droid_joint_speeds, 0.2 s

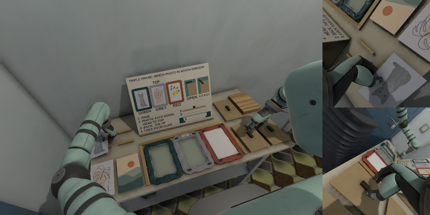R joints 33 84 -42 111 134 -68 -52, 378 -295 63, 0 1 -100, -1 100 1, 30, tips 13 18 104, 17 61 105, 3 61 105. L joints 58 51 -45 62 97 -102 -43, 567 402 29, 6 64 -77, 0 77 64, 3, tips 13 -34 104, 18 -50 105, 3 -49 105. Torso joints 250. Base. Camera 82 198 659, 69 -14 -71, -27 -96 -7

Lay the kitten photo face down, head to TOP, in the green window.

[0.00, 0.00, 0.00, 0.00, 0.00, 0.00, 0.00, 0.62, 0.000, 0.000, 0.000, 0.000, 0.000, 0.000, 0.000, 0.000, 0.000, -0.01, 0.08, 0.13, -0.02, 0.21, -0.02, -0.13, 0.98, 0.000, 0.000, 0.000, 0.000, 0.000, 0.000, 0.000, 0.005, 0.002, 0.000, 0.000, 0.000, 0.00]
